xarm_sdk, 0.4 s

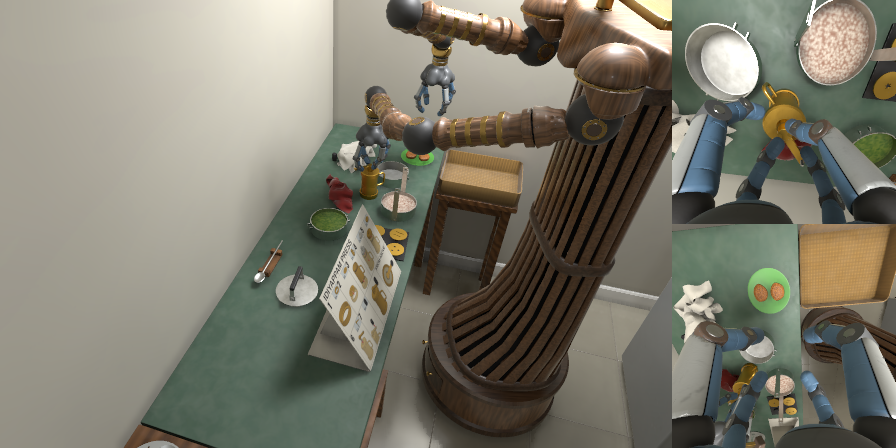R 329 -526 308, 0 0 -100, -40 91 0, 83, tips 0 -51 179, 51 0 179, 0 51 179, -51 0 179. L 580 -329 157, 0 0 -100, -63 77 0, 12, tips 0 16 182, 50 0 179, -3 -16 173, -50 1 179. Base. Camera 686 1341 1246, 1 -76 -65, -100 -3 1
right.set_servo_cartesian([328.8, -525.8, 308.3, 179.9, 0.0, -156.2])
right.set_gripper_position(361)
right.move_thumb(0.0, -51.3, 178.7)
right.move_index(50.9, -0.3, 179.0)
right.move_middle(0.1, 51.3, 179.0)
right.move_ring(-50.9, 0.3, 178.6)
left.set_servo_cartesian([579.9, -328.5, 156.8, -179.8, 0.2, -140.8])
left.set_gripper_position(52)
left.move_thumb(0.0, 15.8, 181.7)
left.move_index(49.6, -0.1, 178.9)
left.move_middle(-3.3, -15.8, 173.4)
left.move_ring(-50.1, 0.7, 179.3)
base.move(0.0, 0.0, 0.0)

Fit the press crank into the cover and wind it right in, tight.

right.set_servo_cartesian([329.7, -526.4, 308.2, 179.9, 0.0, -156.2])
right.set_gripper_position(360)
right.move_index(50.9, -0.2, 178.9)
right.move_middle(0.7, 50.9, 179.1)
right.move_ring(-51.0, 0.2, 178.6)
left.set_servo_cartesian([580.9, -327.9, 143.2, -180.1, 0.0, -170.5])
left.set_gripper_position(0)
left.move_thumb(0.0, -0.2, 173.4)
left.move_index(49.7, -0.1, 178.8)
left.move_middle(-0.5, -6.2, 169.6)
left.move_ring(-49.1, -0.4, 178.3)
base.move(0.0, -0.1, 0.0)
